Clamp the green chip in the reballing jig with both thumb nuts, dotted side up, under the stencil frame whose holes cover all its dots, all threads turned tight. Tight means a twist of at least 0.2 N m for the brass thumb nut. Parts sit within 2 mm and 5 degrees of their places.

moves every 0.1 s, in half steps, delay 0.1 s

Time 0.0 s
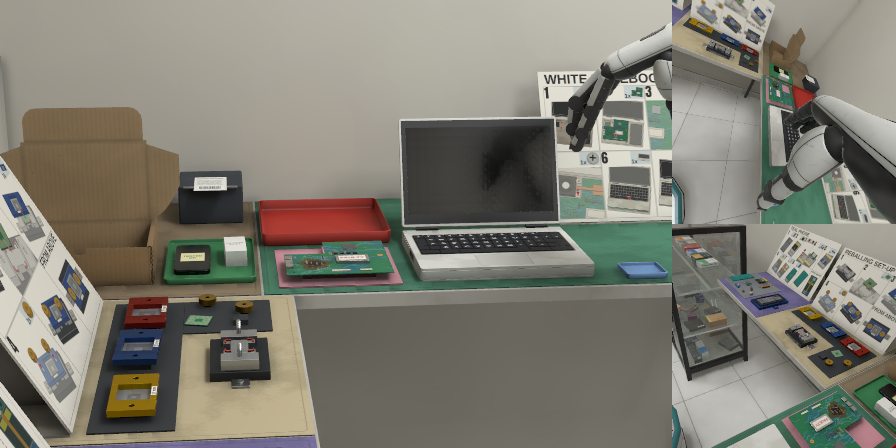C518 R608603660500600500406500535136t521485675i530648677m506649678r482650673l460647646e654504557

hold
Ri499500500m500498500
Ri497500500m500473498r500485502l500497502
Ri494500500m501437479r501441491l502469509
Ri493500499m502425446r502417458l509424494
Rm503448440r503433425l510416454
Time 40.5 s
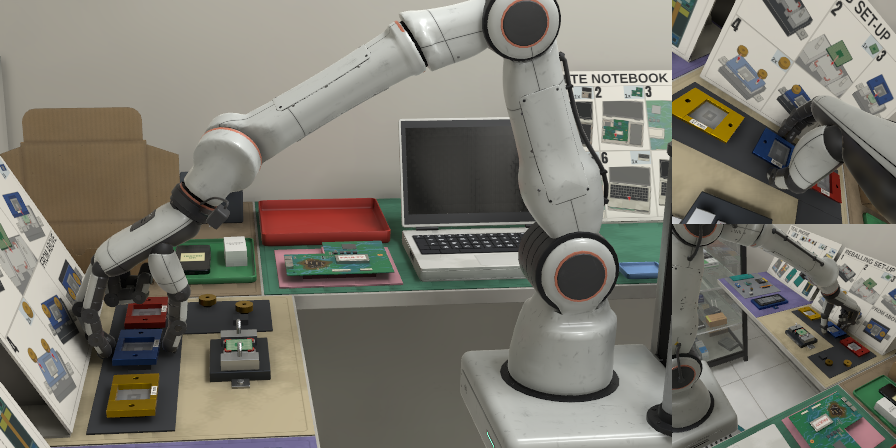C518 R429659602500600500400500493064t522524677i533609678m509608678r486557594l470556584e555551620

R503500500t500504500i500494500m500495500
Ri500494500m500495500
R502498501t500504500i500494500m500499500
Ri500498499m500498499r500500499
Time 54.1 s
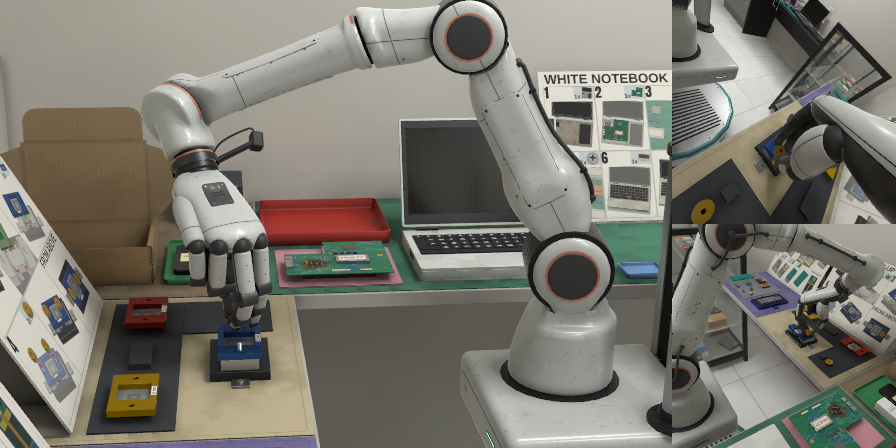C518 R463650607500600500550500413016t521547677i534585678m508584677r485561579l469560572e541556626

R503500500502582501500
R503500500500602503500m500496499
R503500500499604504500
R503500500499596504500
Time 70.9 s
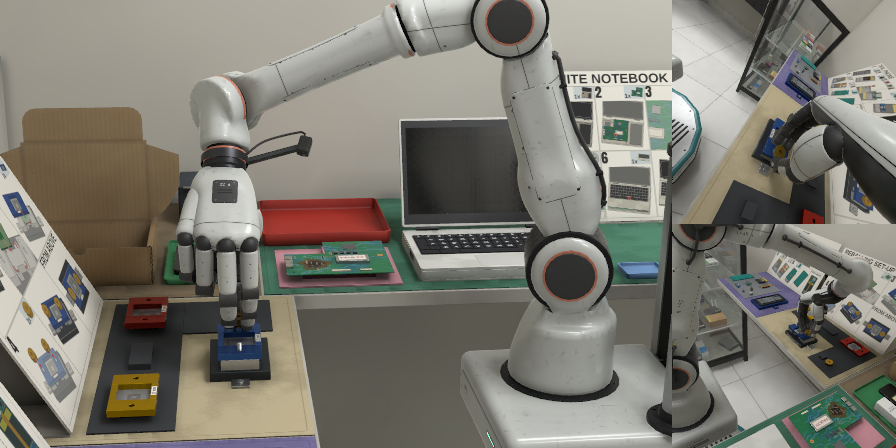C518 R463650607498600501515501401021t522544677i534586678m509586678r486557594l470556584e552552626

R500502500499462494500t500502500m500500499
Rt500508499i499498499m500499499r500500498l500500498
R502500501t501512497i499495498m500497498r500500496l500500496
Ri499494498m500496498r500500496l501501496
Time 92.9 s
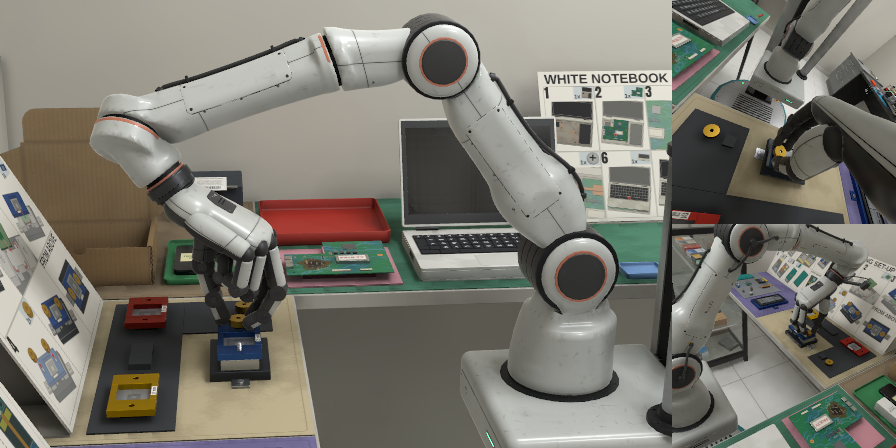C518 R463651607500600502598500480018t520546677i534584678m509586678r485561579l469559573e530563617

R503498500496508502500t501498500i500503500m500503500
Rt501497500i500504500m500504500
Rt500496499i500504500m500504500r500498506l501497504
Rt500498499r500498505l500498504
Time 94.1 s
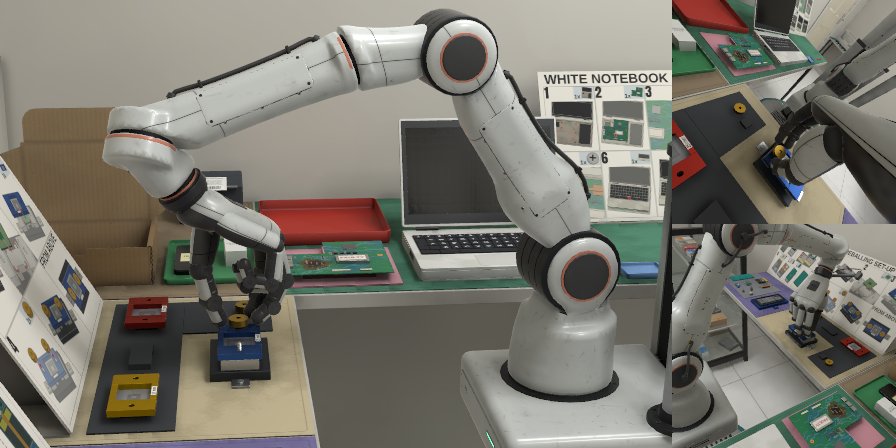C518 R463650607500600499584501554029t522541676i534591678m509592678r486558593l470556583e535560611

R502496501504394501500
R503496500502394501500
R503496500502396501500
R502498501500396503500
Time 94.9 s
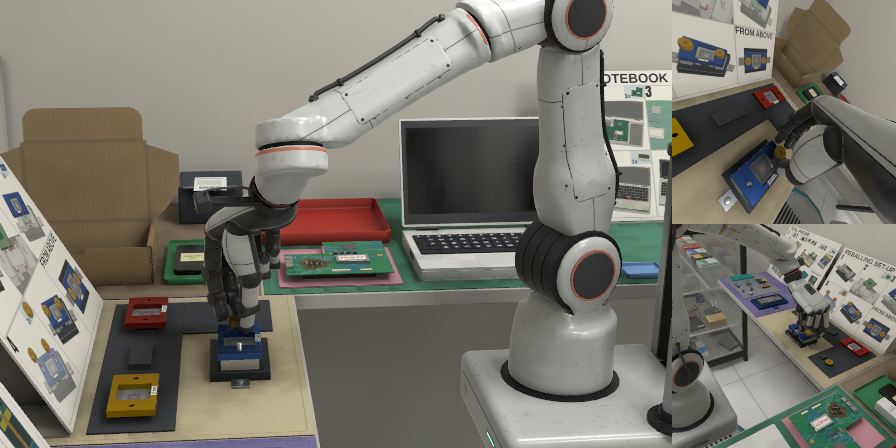C518 R463650607502600500444500583029t522541676i534591678m509592678r486557594l470555585e573548620

R503498502498424503500
R502498501498432503500
R502498501499442502500
R502496501498452503500
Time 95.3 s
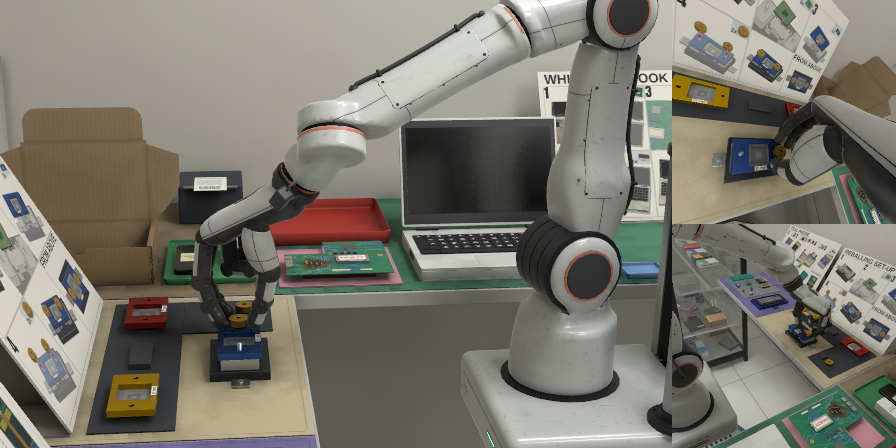C518 R464650607502600501407501536029t522541676i534591678m509592678r486557594l470555585e588548625

R502496501498456503500
R500498503499460502500
R500498503499464502500
R499498502497464500500
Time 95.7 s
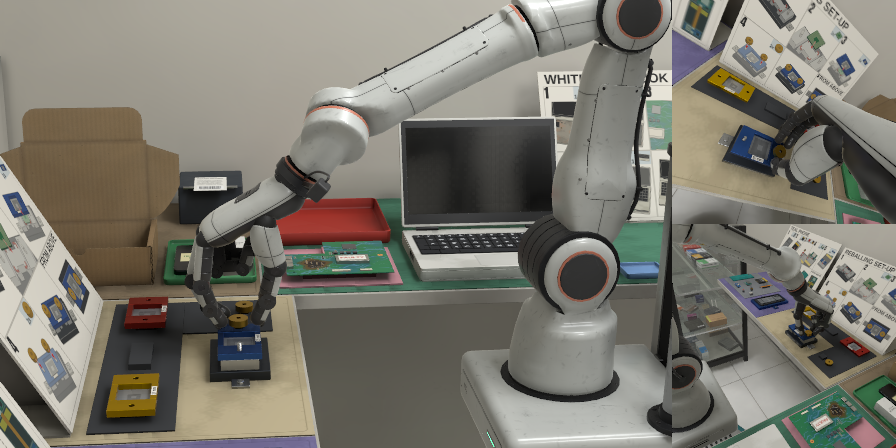C518 R464650607501600501400501503029t522541676i534591678m509592678r486557594l470555585e592549625

R499498502497464500500
R499498502499464502500
R502498501499464502500
R502500501497462500500
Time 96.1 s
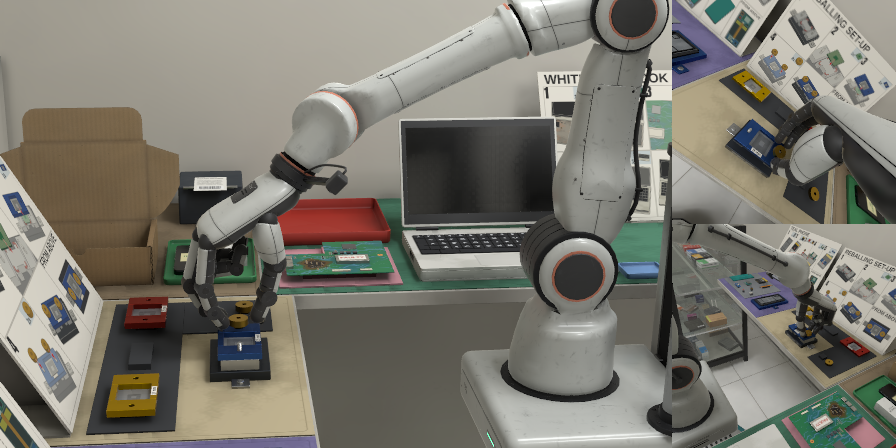C518 R464650607501600501403501476029t522541676i534591678m509592678r486557594l470555585e591548623

R499500502497458500500
R497498500497452500500
R499498502498446499500
R499500502498442499500
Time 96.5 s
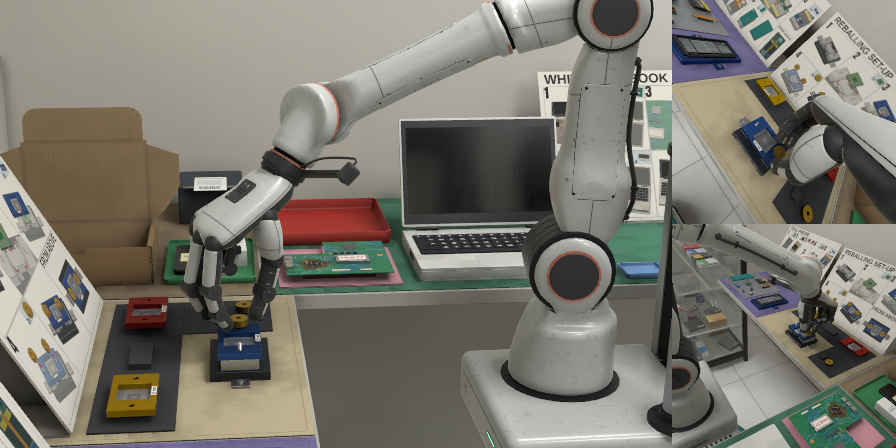C518 R464650607500600501416500446029t522541676i534591678m509592678r486557594l470555585e585548622

R500500500497434498500
R500500500497424498500
R500500503500416497500
R500500503500408497500
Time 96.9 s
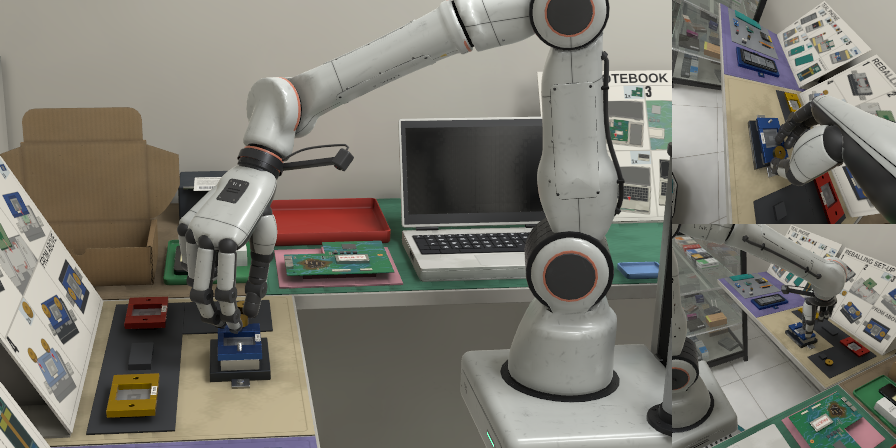C518 R464650606499600501453500412029t522541676i534591678m509592678r486557594l470555585e570548624

R499500502498400496500
R499502502499396494500
R499502502499404494500
R497502500495440494500
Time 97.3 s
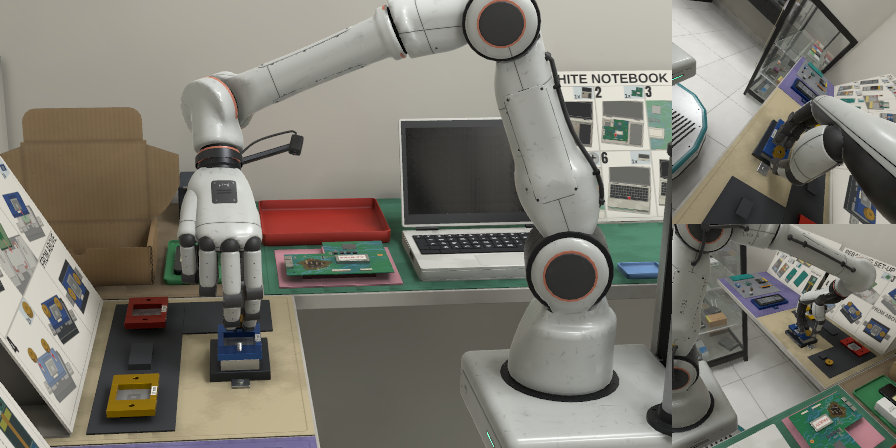C518 R464650607498600500524501403029t522541676i534591678m509592678r486557594l470555585e549553626

R499504502492480491500t499502500i500497500m500498500
R500506503492498491500t499504500i500495500m500496500
R499504504492502491500t500504500i500495500m500496500
R500502503t500504500i500495500m500496500
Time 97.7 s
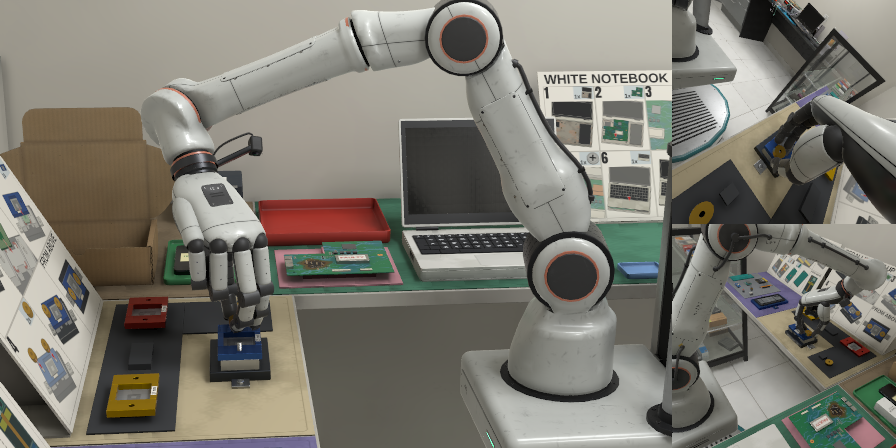C518 R463651607502600495550494413025t521543676i534589678m509590678r486557594l470555585e539557627

Rt500499500i500495500m500496500
Ri499500500m500496500
Rm500495500
Rt501505499i499496499m500498499
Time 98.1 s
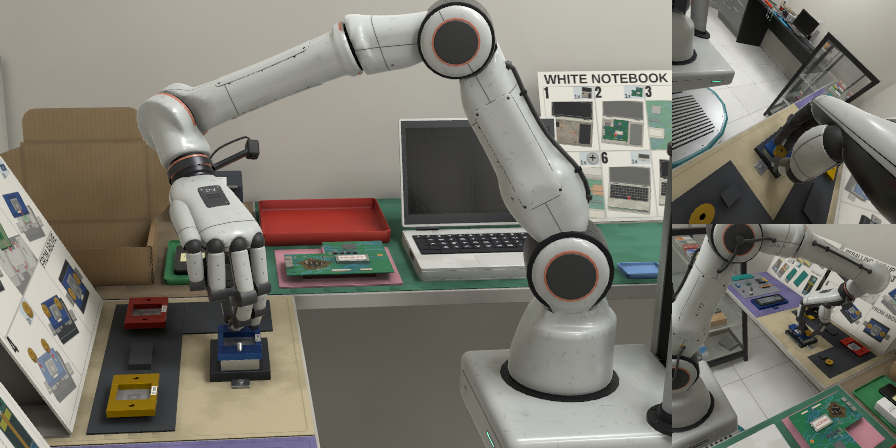C518 R463651607505600493549491413020t521544677i534585679m509585678r486557594l470555585e537558627

Rt501515496i499490497m500495497r500500496l500501497
Rt502521494i498487496m500492495l501501496
Rm500492496r500500496
R502498501500502500500t502518495r500500496l501501496
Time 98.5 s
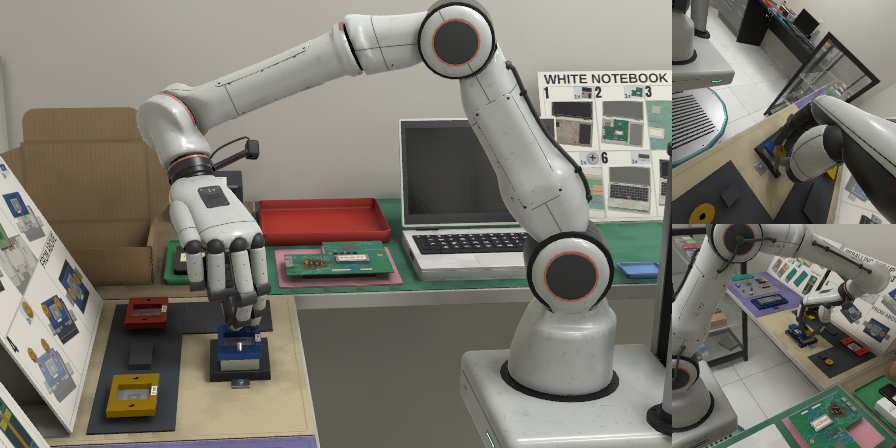C518 R463651607505600493549491413016t521547676i534584678m509583677r486557591l470556582e537558627

R502498501500520500500r500500496
R503498502500540500500r500501496l500501497
R504498501499548502500r500501496l500501497
R504496501499550502500t504519494i498488496m499491496r500501496l500501497
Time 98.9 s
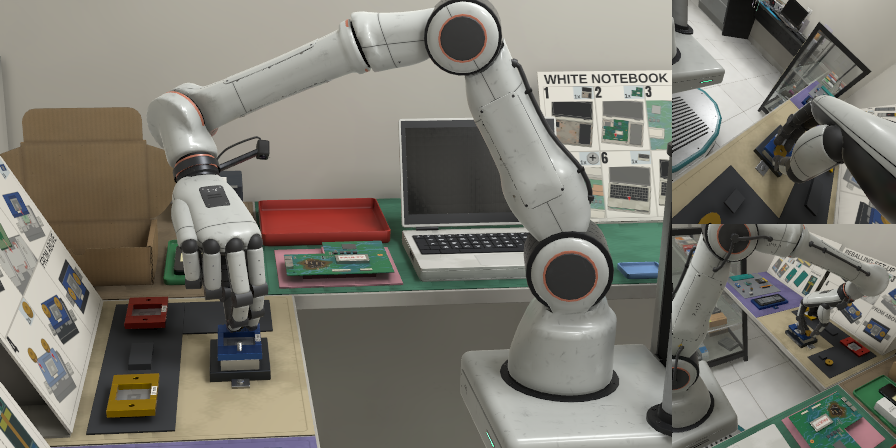C518 R463651607504600493535492407016t520547676i534584678m509584677r486557586l470557578e541556628

R503496500499552502500t505522493i498487496m499489496r500501496l500501497
R502498501500550503500t507525491i497486495m499488495r500501497l500501497
R503496500500550503500t507526491i497486495r500502497
R503496500499550504500t507523492i497487495m500489495
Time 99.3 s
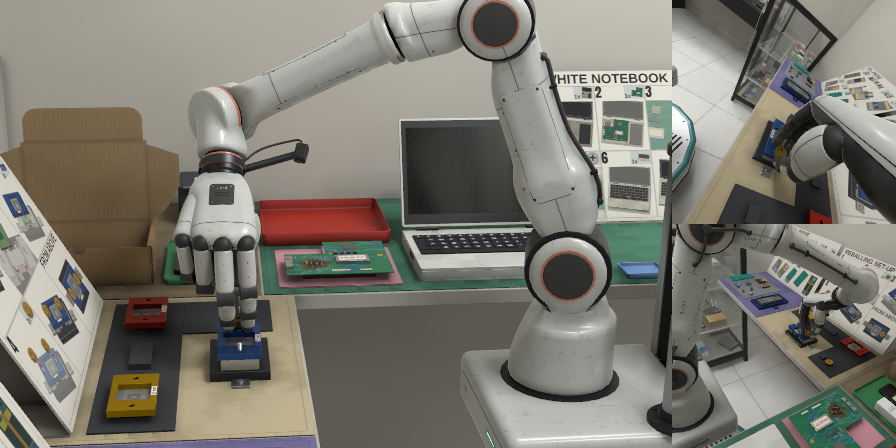C518 R463651607502600492498492400015t518547676i534583678m509584677r486559581l469559573e552552628

R503498500499550504500t508518495i498490497m500492497r499502498
R503498500500550503500t509521493i497489496m500490495
R503496500500552503500t510524492i497488496m499488495
R506498499500546503500t511527491i497486495m499487494r500501500
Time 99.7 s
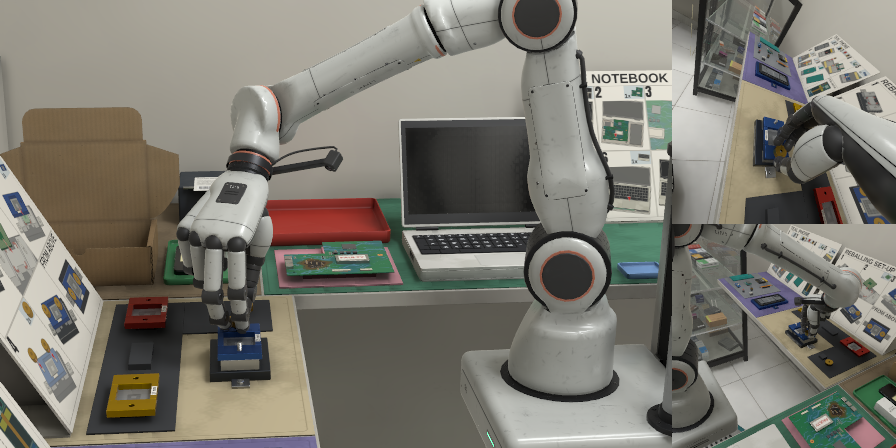C518 R463651607498600492462492408016t517547676i534583678m509584678r486561579l469559572e565549625

R506496499500530503500i497485495
Rt513527491
Rt514526491
hold
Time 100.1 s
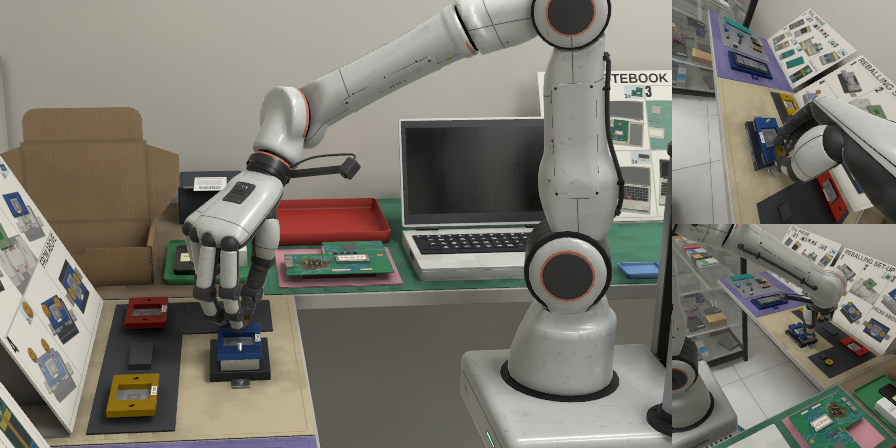C518 R463651607495600493442492419014t515548675i535583678m509583677r486561579l469559572e574548624

Rt511520494i497489496m500492497
R503498500500498500500t504507499i499496499m500497499
R501496498500496500500t500499500i500501500m500501500
R501496498502496497500t500499500
R502496497505498496500t501499500i500502500m500502500
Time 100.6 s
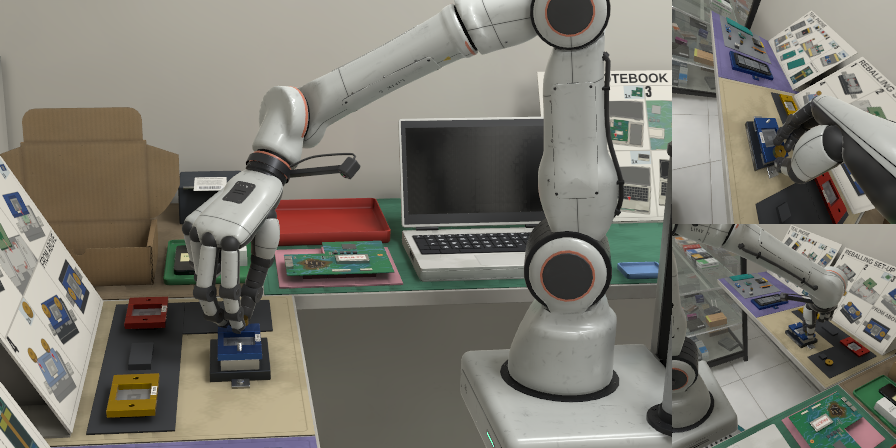C518 R463651607495600493443492418017t515545676i535584678m509584678r486561579l469559572e574548624

R501494496509500494500t501498500i500502500m500502500
R501492496510494493500t502495500i500507500m500506500r500499502l500499502
R500494497508462496500t504495500i499506500m500506500r500500505
R500498500504428498500t504497501r500499506l501497507
